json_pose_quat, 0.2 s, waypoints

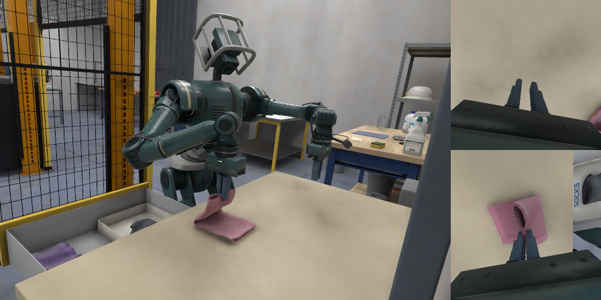R 462 -304 248, 1 0 -100, -98 -21 -1, 5. L 526 83 263, 0 1 -100, 21 -98 -1, 18. Base. Camera 1024 -820 568, -72 65 -24, 66 75 8
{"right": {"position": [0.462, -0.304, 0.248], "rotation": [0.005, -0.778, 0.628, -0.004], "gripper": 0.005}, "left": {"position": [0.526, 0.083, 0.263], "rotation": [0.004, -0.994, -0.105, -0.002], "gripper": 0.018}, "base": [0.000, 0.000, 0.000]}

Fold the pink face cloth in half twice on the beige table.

{"right": {"position": [0.476, -0.301, 0.243], "rotation": [-0.044, -0.777, 0.627, 0.035], "gripper": 0.000}, "left": {"rotation": [0.003, -0.994, -0.105, -0.002]}}
